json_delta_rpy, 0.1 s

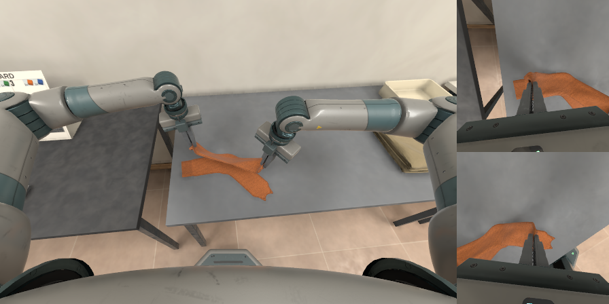R 475 -135 911, 9 7 -99, -71 -69 -11, 3. L 565 141 911, 3 -10 -99, 21 -97 11, 3. Base. Head 0 54. Camera 129 0 1471, 58 0 -82, 0 -100 0

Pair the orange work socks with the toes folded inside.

{"right": {"position": {"x": -4.8, "y": 1.5, "z": -8.3}, "grip": 0.01}, "left": {"position": {"x": -5.7, "y": 1.7, "z": -7.7}, "grip": 0.02}}
